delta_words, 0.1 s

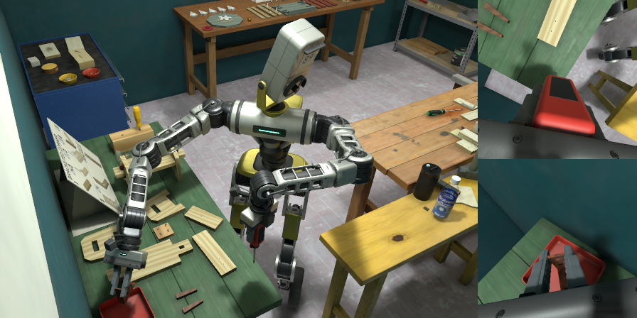R -328 1029 677, -16 67 -72, -98 0 21, 19. L 63 941 820, -6 100 6, 69 0 72, 42. Base. Camera 1988, 1 63 78, 100 -1 0

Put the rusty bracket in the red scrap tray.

R right 1 down 9 near 9 close 19 L up 1 close 10 B500500500
